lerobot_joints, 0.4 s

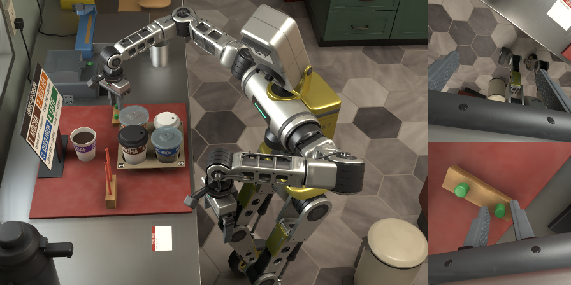R joints 108 70 -117 86 97 -80 -12, 445 -450 50, 0 0 -100, 43 -90 0, 30. L joints -22 129 35 102 126 -89 31, 394 314 251, 0 0 -100, 0 -100 0, 110. Torso joints 434. Base. Camera 813 1167 1461, -30 -65 -70, -92 40 3
{"right_j1.pos": 107.7, "right_j2.pos": 70.5, "right_j3.pos": -116.8, "right_j4.pos": 85.7, "right_j5.pos": 96.7, "right_j6.pos": -80.3, "right_j7.pos": -12.3, "right_grip.pos": 28, "left_j1.pos": -22.0, "left_j2.pos": 128.8, "left_j3.pos": 34.8, "left_j4.pos": 101.9, "left_j5.pos": 126.2, "left_j6.pos": -89.0, "left_j7.pos": 30.7, "left_grip.pos": 100, "t1.pos": 434.0, "forward.pos": 0.0, "left.pos": 0.0, "turn_left.pos": 0.0}

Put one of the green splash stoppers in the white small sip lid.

{"right_j1.pos": 107.6, "right_j2.pos": 70.5, "right_j3.pos": -116.8, "right_j4.pos": 85.7, "right_j5.pos": 96.7, "right_j6.pos": -80.3, "right_j7.pos": -12.3, "right_grip.pos": 8, "left_j1.pos": -22.0, "left_j2.pos": 128.8, "left_j3.pos": 34.8, "left_j4.pos": 101.9, "left_j5.pos": 126.2, "left_j6.pos": -89.0, "left_j7.pos": 30.7, "left_grip.pos": 100, "t1.pos": 434.0, "forward.pos": 0.0, "left.pos": 0.0, "turn_left.pos": 0.0}
